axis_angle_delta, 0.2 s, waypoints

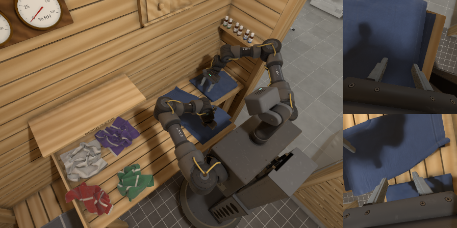R 551 -259 144, -1 37 -93, 100 4 0, 60. L 342 -121 49, 1 -34 -94, -100 -3 0, 59. Base. Camera 3 487 1189, 41 -34 -85, -61 -80 2

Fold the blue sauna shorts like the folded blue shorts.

right position: 0.0 0.0 0.0
left position: -0.2 0.1 -1.5; rotation: 0.69 -0.60 0.41 0.1; gripper: 5.9
base: 0.0 0.0 0.0
